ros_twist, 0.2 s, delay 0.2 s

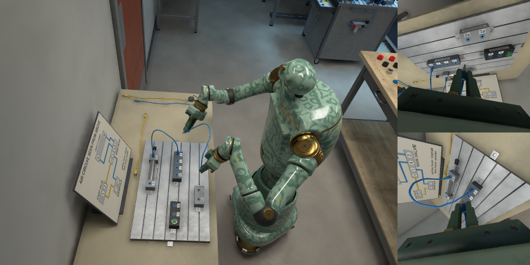R 559 -44 193, 46 44 -78, -61 -48 -63, 12. L 493 205 204, 47 -10 -88, 44 88 14, 11. Base. Camera 638 997 1324, -9 -67 -74, -100 5 8

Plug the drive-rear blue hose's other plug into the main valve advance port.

right_twist: {linear: {x: 0.016, y: 0.078, z: -0.016}, angular: {x: 0.53, y: 0.57, z: -1.23}}
right_gripper: {position: 0.000}
left_twist: {linear: {x: 0.117, y: 0.067, z: -0.003}, angular: {x: 0.22, y: -0.20, z: -0.27}}
left_gripper: {position: 0.000}
cmd_vel: {linear: {x: 0.000, y: 0.000}, angular: {z: 0.00}}
